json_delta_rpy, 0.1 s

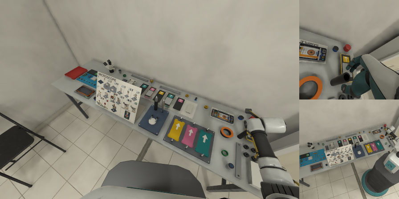R 443 -612 126, 0 0 -100, 61 -79 0, 42, tips 15 18 125, 24 75 126, 6 75 125, -10 40 66, -22 39 59. Base. Camera 69 2 783, 65 7 -76, 10 -99 0

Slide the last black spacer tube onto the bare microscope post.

{"arm": {"position": {"x": -0.1, "y": -0.3, "z": -2.6}}}
